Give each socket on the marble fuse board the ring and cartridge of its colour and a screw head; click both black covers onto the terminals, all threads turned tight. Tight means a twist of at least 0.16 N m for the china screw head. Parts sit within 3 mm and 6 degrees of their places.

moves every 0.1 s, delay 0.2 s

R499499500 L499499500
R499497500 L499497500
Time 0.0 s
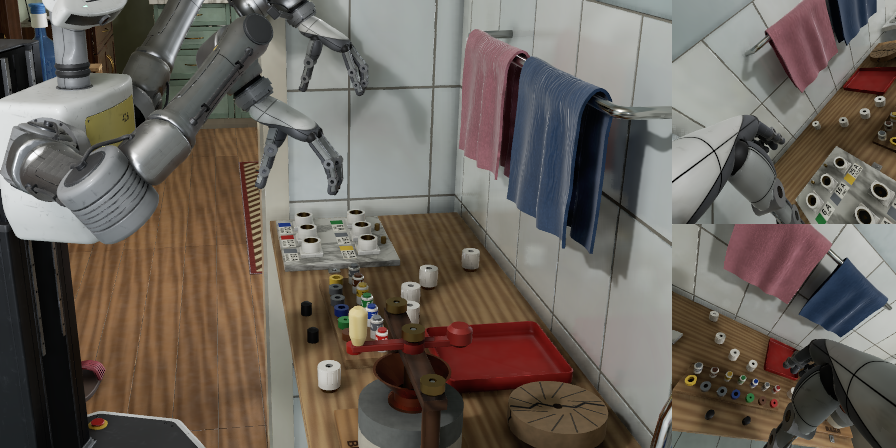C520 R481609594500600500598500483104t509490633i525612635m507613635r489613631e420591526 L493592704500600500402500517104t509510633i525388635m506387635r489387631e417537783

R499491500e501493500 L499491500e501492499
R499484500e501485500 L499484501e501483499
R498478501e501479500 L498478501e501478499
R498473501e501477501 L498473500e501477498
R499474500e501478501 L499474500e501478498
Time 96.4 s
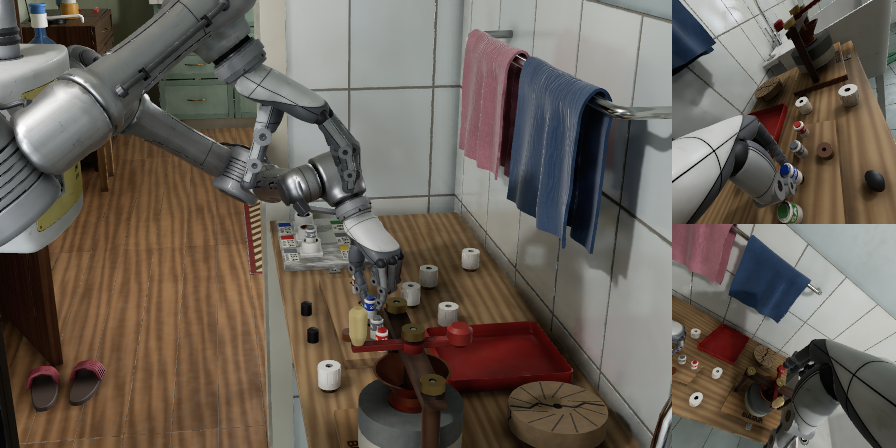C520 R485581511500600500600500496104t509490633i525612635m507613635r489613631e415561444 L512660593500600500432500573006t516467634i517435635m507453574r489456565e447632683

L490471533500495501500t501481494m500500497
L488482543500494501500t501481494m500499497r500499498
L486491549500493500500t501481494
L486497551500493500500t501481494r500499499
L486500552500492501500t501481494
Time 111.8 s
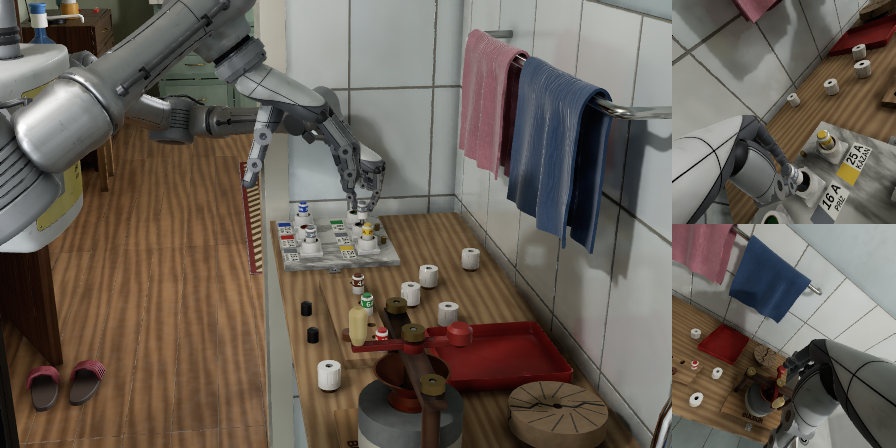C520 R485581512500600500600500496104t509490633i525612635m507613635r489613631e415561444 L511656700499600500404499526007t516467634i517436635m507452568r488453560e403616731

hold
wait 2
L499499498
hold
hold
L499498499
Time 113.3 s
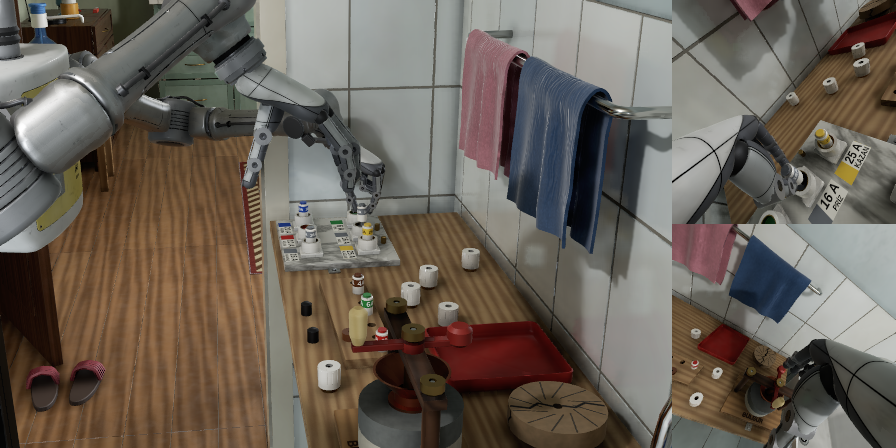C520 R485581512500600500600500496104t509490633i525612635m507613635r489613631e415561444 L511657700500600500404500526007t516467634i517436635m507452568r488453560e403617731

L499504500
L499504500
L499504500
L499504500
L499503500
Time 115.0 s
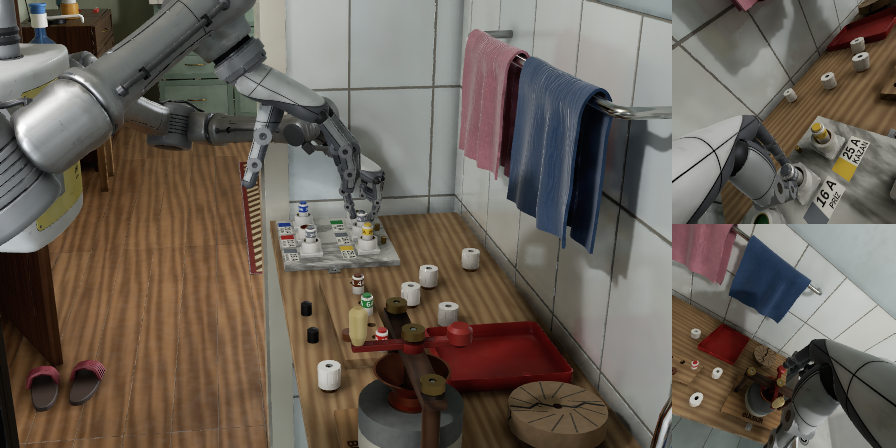C520 R485581512500600500600500496104t509490633i525612635m507613635r489613631e416561444 L511661700499600500404500526015t515472634i517431635m507452568r488453560e402619730

L499490500t500501500i500497500m500500504r500501505
L499480499t500502500i500497500m500500502r500500504
L499478494500501499500m500500502r500500503
L499482487500502499500m500500502
L499487475500503500500m500500502
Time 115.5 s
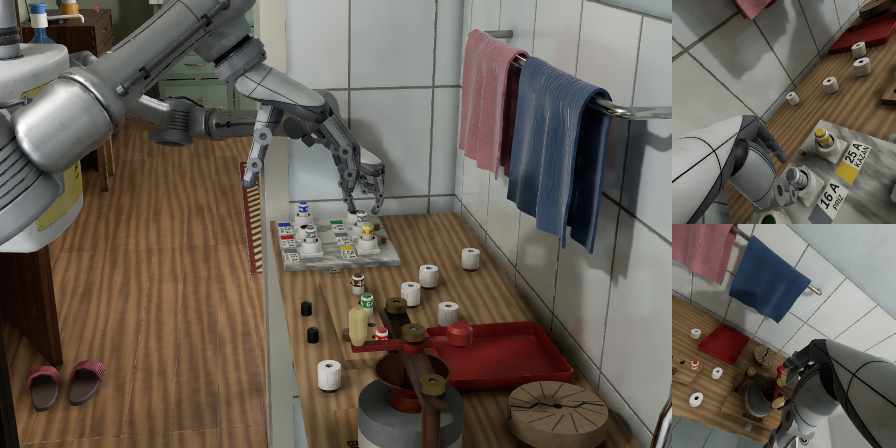C520 R485581512500600500600500496104t509490633i525612635m507613635r489613631e416561444 L511655700500600500404500526021t514476634i516423635m507453575r489456570e402617731

L499492461500505501500m500500502
L499496452500506500500m500500502
L499497448500507500500m500500502
L498498446500509500500m500500502
L499499446499509500500m500500502
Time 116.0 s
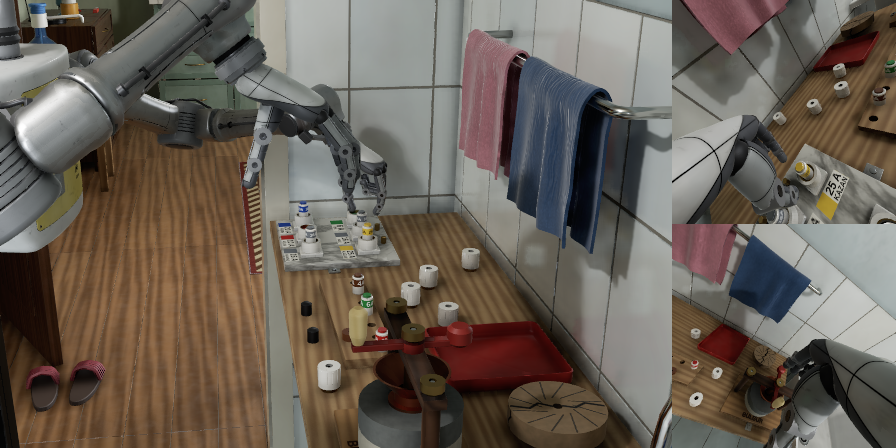C520 R485581512500600500600500496104t509490633i525612635m507613635r489613631e416561444 L511651681500600500406500534022t514476634i516423635m507453578r489456571e408618729

L499499447499509500500
L499499447500510500500
L499499447500510500500
L499499447499509500500
L498499447499509500500
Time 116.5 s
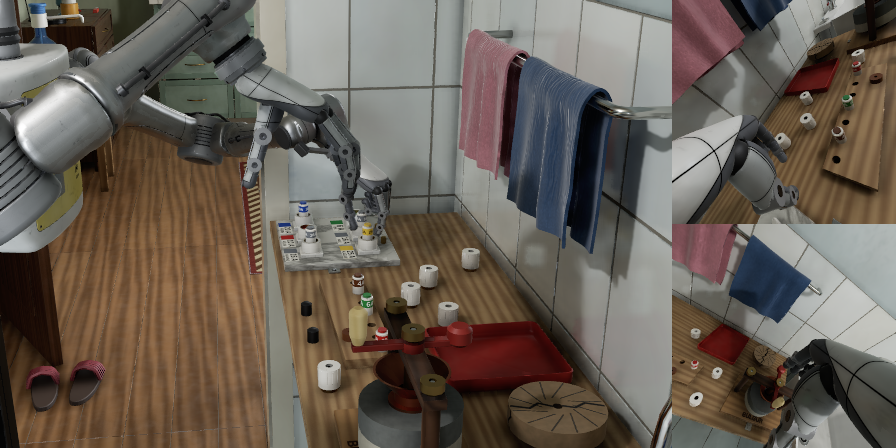C520 R485581511500600500600500496104t509490633i525612635m507613635r489613631e416560444 L511651651500600501414499551022t514476634i516423635m507453580r489456571e421624719

L498499447499509500500
L499499448500509500500
L499500448500508499500
L499503451499507499500
L499507456499506500500
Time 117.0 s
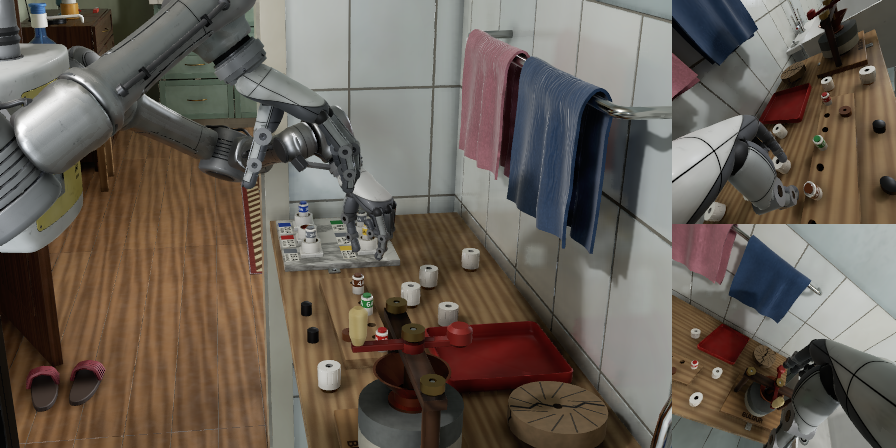C520 R485581511500600500600500496104t509490633i525612635m507613635r489613631e415560444 L511651622500600501424499565022t514476634i516423635m507453580r489456571e436628704

L498512468499505500500
L498515482500503500500
L499514493
L499510499499501499500
L499505501
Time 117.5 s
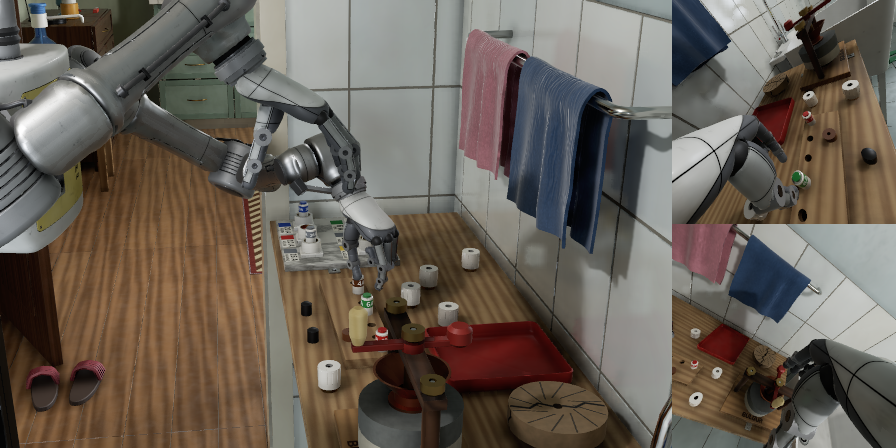C520 R485581511500600500600500496104t509490633i525612635m507613635r489613631e415560444 L510657604499600501430499571022t514476634i516423635m507453580r489456571e443632690

hold
hold
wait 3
L498500502
hold
hold
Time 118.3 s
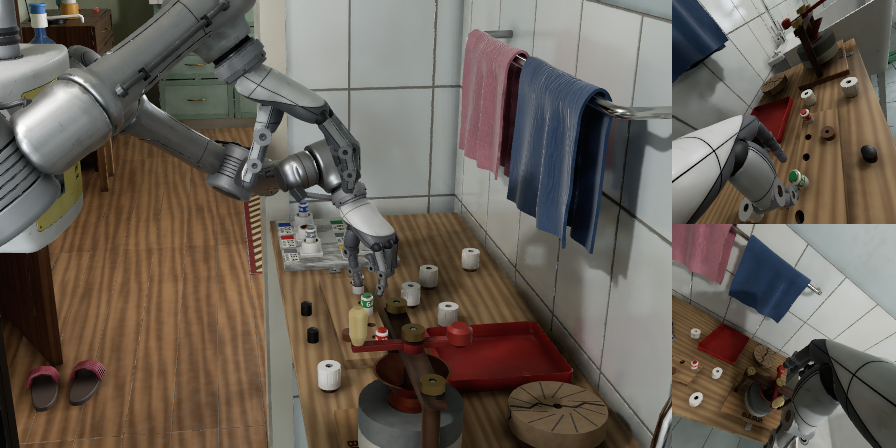C520 R485581511500600500600500496104t509490633i525612635m507613635r489613631e415560444 L510659604500600500430500572022t514476634i516423635m507453580r489456571e442634690

hold
L500505501t500498500i500503500
L500510501t501496500i500505500
L499512501i500505500
L499511501t501497500i500505500
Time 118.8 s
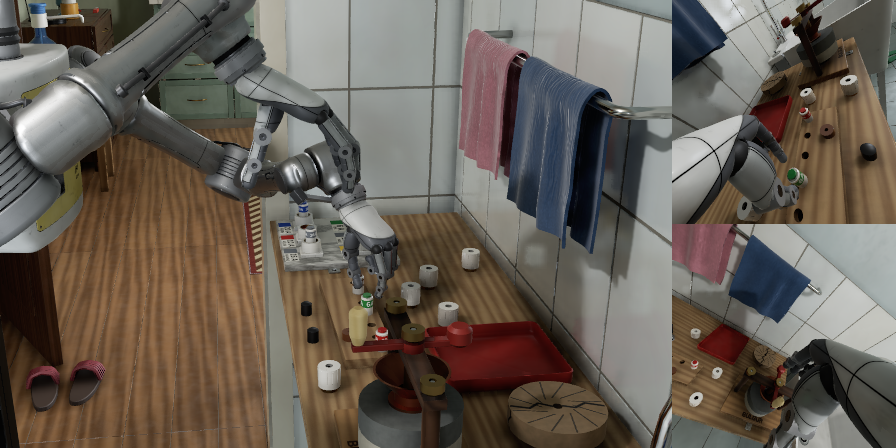C520 R485581511500600500600500496104t509490633i525612635m507613635r489613631e415560444 L510661604500600500430500572020t514475634i516424635m507453580r489456571e442634690

L499507501t500497500i500505500
L499504500t500497500i500505500
Lt500497500i500505500
L499500501t500497500i500505500
Lt501497500i501506500
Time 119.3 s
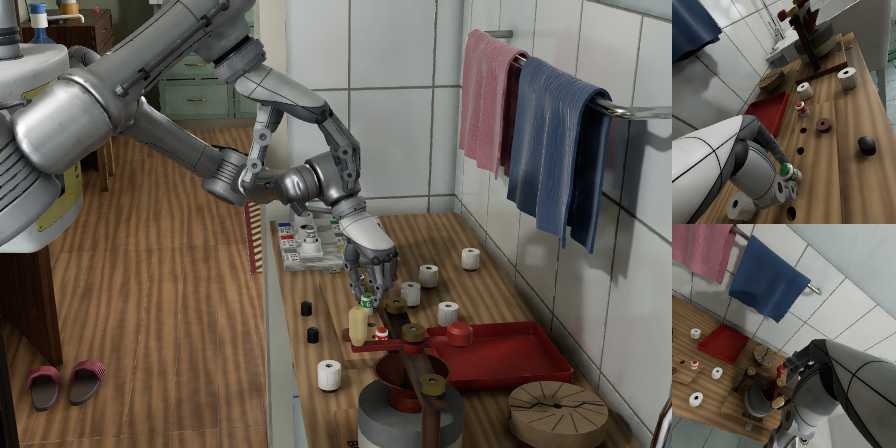C520 R485581511500600500600500496104t509490633i525612635m507613635r489613631e415560444 L510666604500600500430500572011t515470634i517432636m507453580r489456571e440636689

Lt500499500i500502499
Lt500492498i501508497m500500499r500500499
Lt501484495i502515494m500500496r500500497
L499498501t502480494i503519493
L499493501t501481494m500500497r500500497
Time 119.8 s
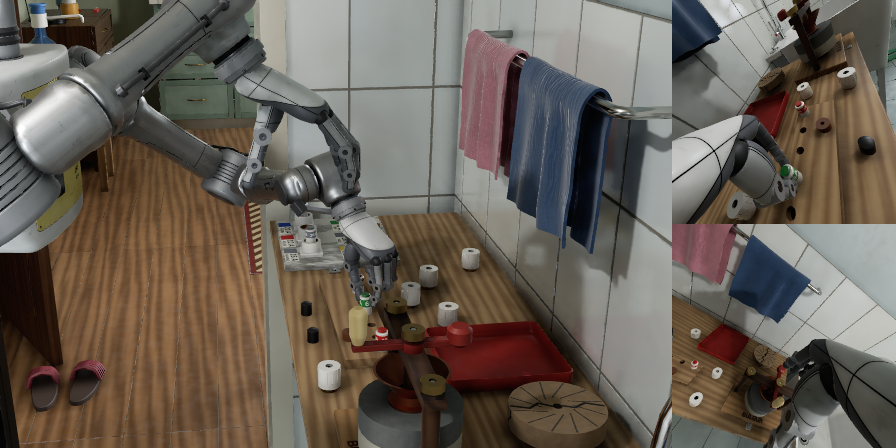C520 R485581511500600500600500496104t509490633i525612635m507613635r489613631e415560444 L510666604500600500430500572008t515469634i517436635m507453580r489456571e440636689

L499487501500499500500t501481494m500500497r500500497
L499478501500498500500t501481494m500500497r500500497
L499469504500497500500t501481494m500500497r500500497
L499464512500496500500t501481494m500500497r500499497
L499464522500494500500t501481494m500500497r500499497
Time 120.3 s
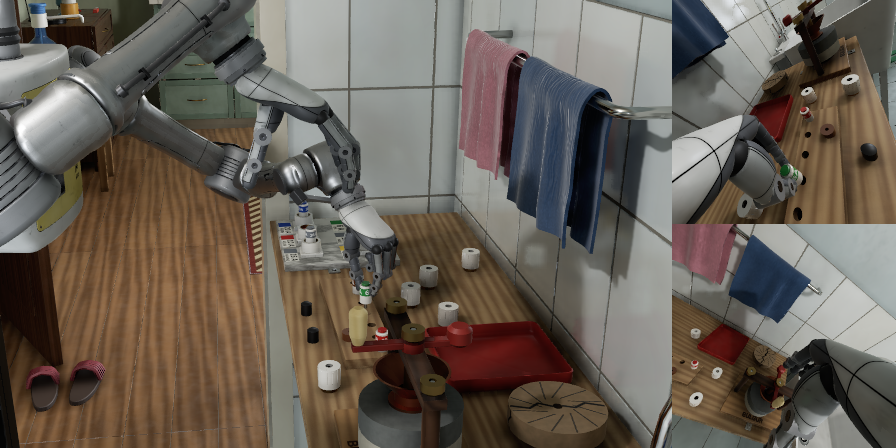C520 R485581511500600500600500496104t509490633i525612635m507613635r489613631e415560444 L510659604500600500429500570007t516468634i517436635m507453574r489456565e442634690

L499472535500492500500t501481494m500500497r500499497
L498482545500492501500t501481494m500500497r500499498
L498491550500491501500t501481494m500499497
L498497552500490500500t501481494r500498499
L498499552500489500500t501481494e475499526
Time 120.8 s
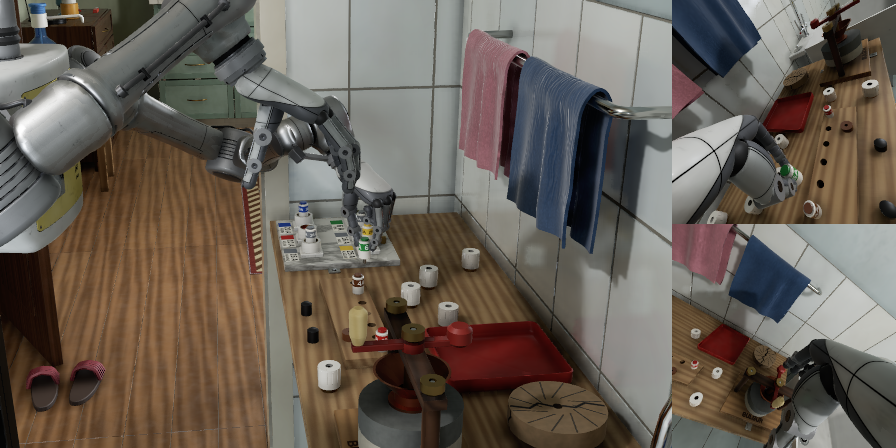C520 R485581511500600500600500496104t509490633i525612635m507613635r489613631e415560444 L510644621500600500420500560007t516468634i517436635m507452569r489455561e440627700

L498499552500488500500t501481494
L498500552501488500500t501481494
L499500552501489500500t501481494
L499499552500488500500t501481494
L498499552500488500500t501481494
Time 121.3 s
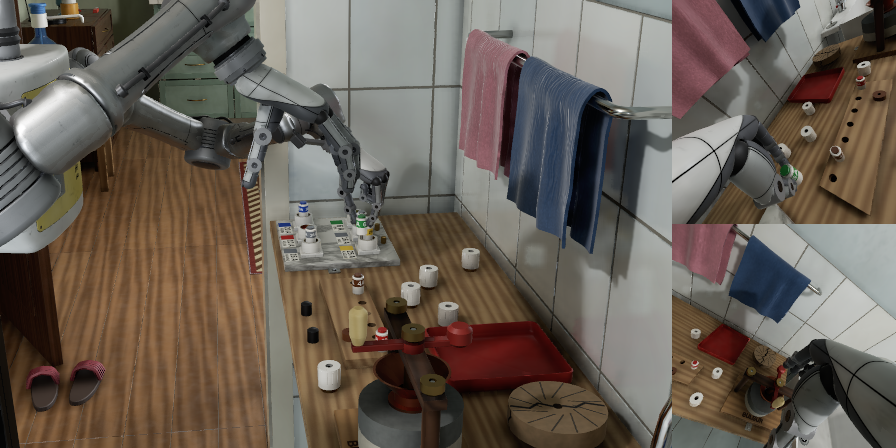C520 R485581511500600500600500496104t509490633i525612635m507613635r489613631e415561444 L509644650500600500409500541008t516468634i517436635m507451568r489453560e426625715

L498499552501488500500t501481494
L498499552501488500500t501481494
L498500552501489500500t501481494
L498500551501489500500t501481494
L498499551500489500500t501481494
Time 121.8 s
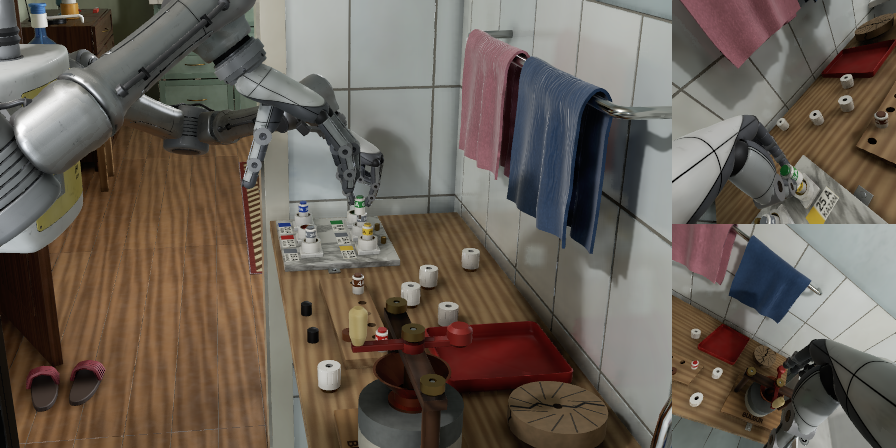C520 R485581511500600500600500496104t509490633i525612635m507613635r489613631e415561444 L509644679500600499402500520008t516468634i517436635m507451568r489453560e412620726

L498499551500490500500t502481494
L498501551501490500500t502481494
L498504550501491500500t502481494
L498510543501493500500t502481494
L498517533501494500500t502481494
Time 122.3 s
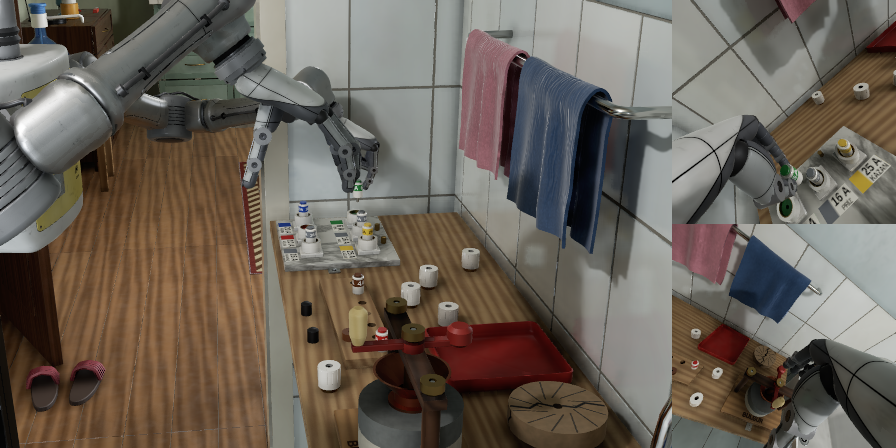C520 R485581512500600500600500496104t509490633i525612635m507613635r489613631e415561444 L508645708500600499400500500008t516468634i517436635m507451568r489453560e401615732

L498520518501495500500t502481494
L499519507t502481494
L499514501t502481494
L499510499t502481494
Lt502481494
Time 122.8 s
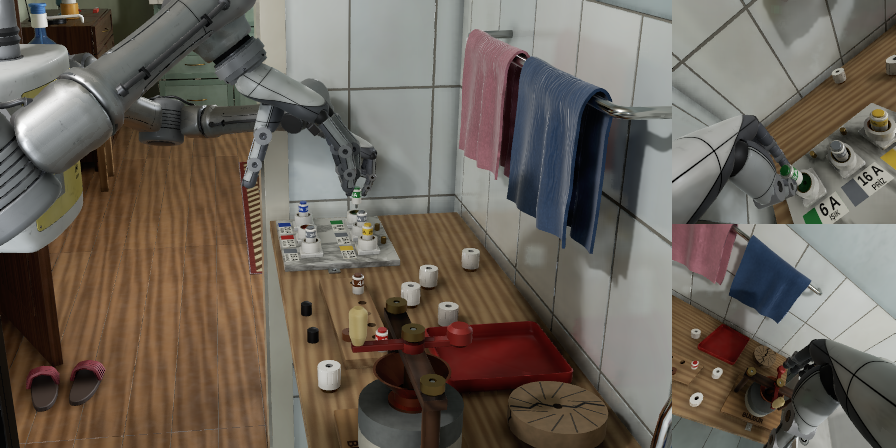C520 R485581512500600500600500496104t509490633i525612635m507613635r489613631e416561444 L508654720499600500400499492008t516468634i517436635m507451568r489453560e396617733

Lt502481494
Lt502481494
Lt502481494
Lt502481494
Lt502481494
L499499499t502481494
L499499498t502481494
Lt502481494
Lt502481494
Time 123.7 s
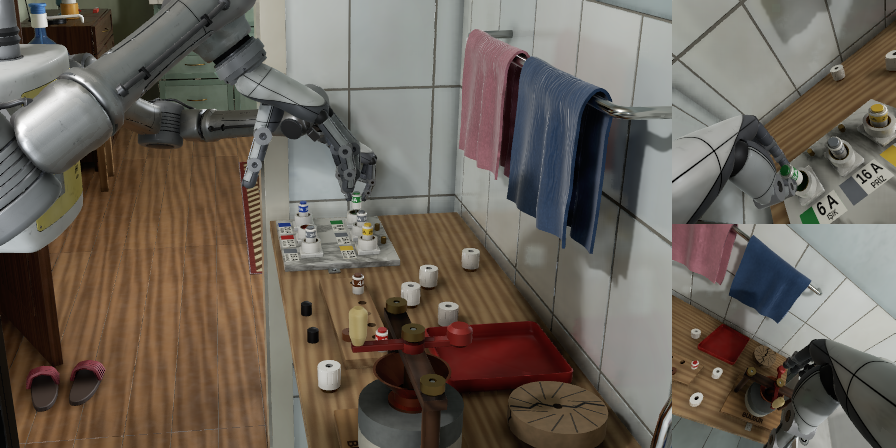C520 R485581512500600500600500496104t509490633i525612635m507613635r489613631e416561444 L508657720500600500400500492008t516468634i517436635m507451568r489453560e396619732

Lt502481494
Lt502481494
L499500500t502481494
L499502500t502481494
L499503500t502481494
L499504500t502481494
L499504500t502481494
L499504500t502481494
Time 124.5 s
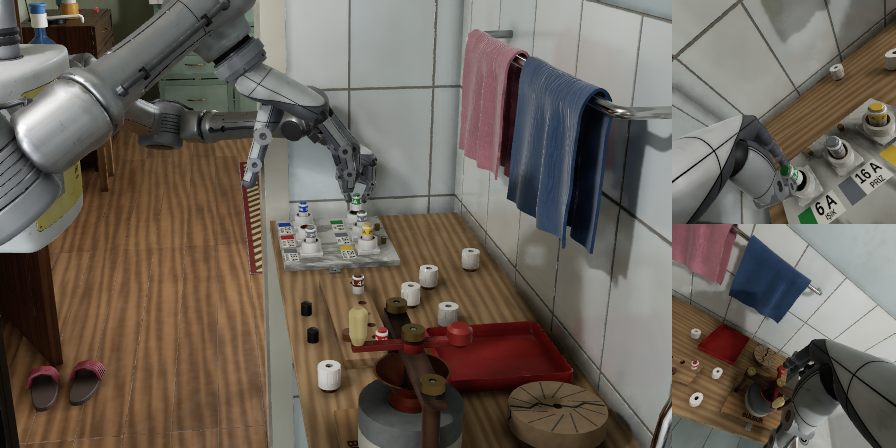C520 R485581512500600500600500496104t509490633i525612635m507613635r489613631e416561444 L508658720500600500400500492008t516468634i517436635m507451568r489453560e396620732

L499504500t502481494
L499504500t502481494
L499502499t502481494
Lt502481494
Lt502481494
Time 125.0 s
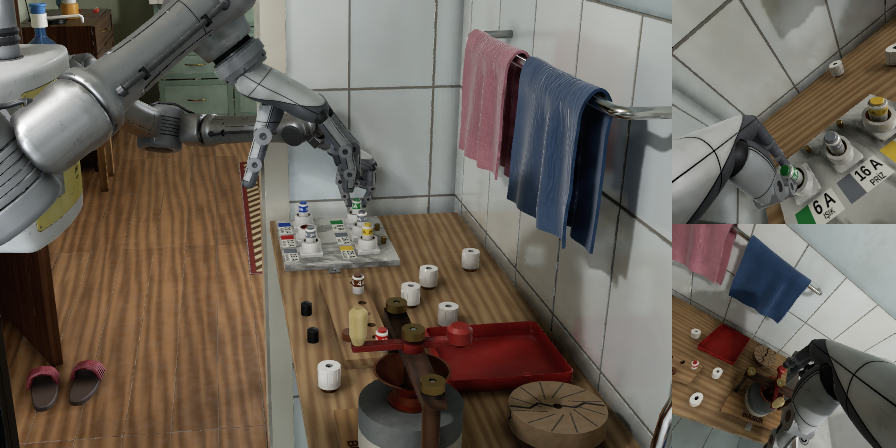C520 R485581512500600500600500496104t509490633i525612635m507613635r489613631e416561444 L508661720500600500400500492008t516468634i517436635m507451568r489453560e396621731

Lt502481494
L499500500t502481494
Lt501490497i502509497
L498499500t500499500i500500501
L499498500t500501500i500499500
hold
Lt500501500i500500499
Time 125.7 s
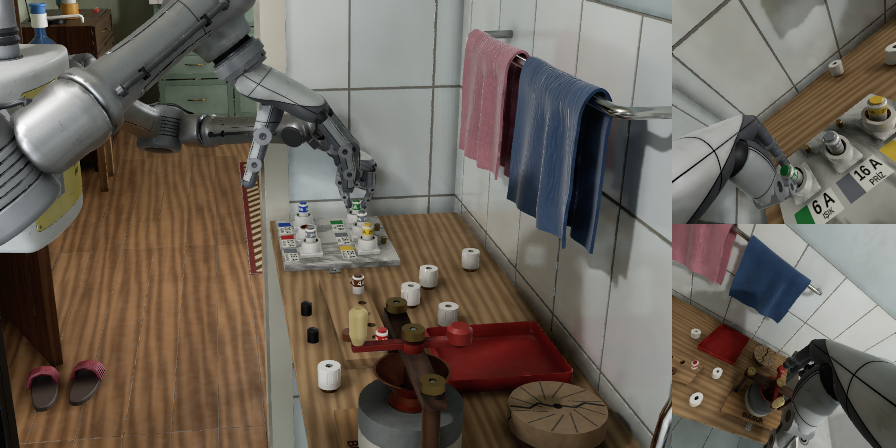C520 R485581512500600500600500496104t509490633i525612635m507613635r489613631e416561444 L508661720500600500400500492009t516468634i517435636m507451568r489453560e396621731

Lt500501500i500499500
Lt499504500i499495500m500500501
Lt499505500i499492500m500500502r500502505
Lm500501507
Lt500501500m500501505r500501506
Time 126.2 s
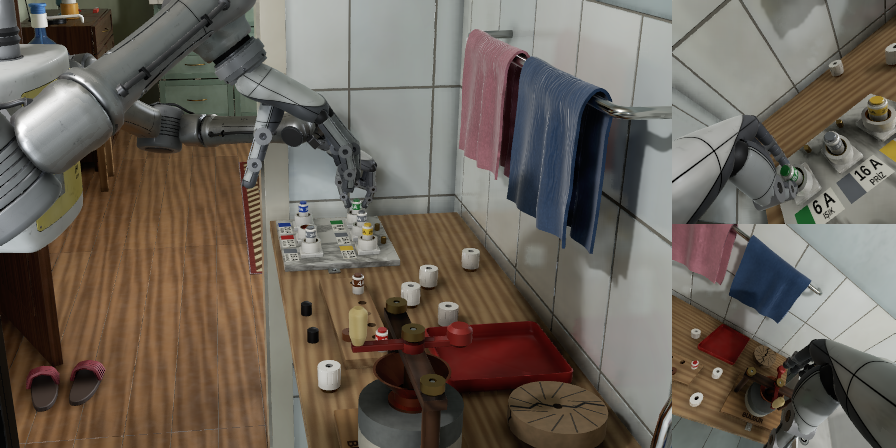C520 R485581512500600500600500496104t509490633i525612635m507613635r489613631e416561444 L508661720500600500400500492013t515471634i517432635m507451568r489453560e396621731

L499494499t500501500i500498500m499501507r500501506
L499485499t500502500i500497500m499500506
L499479497r500501503
L499480491500501500500
L500484479500502500500m500500501
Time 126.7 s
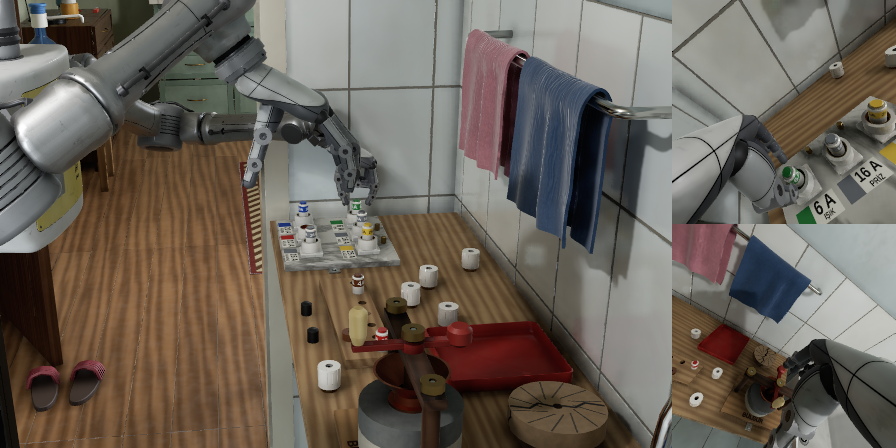C520 R485581512500600500600500496104t509490633i525612635m507613635r489613631e416561444 L508658720500600500400500492020t514475634i516424635m507453577r489456570e396620732

L501489464500504500500m500500501r500500501
L502494452500507500500
L502497446500508500500
L502498445499509500500
L502499445499509500500
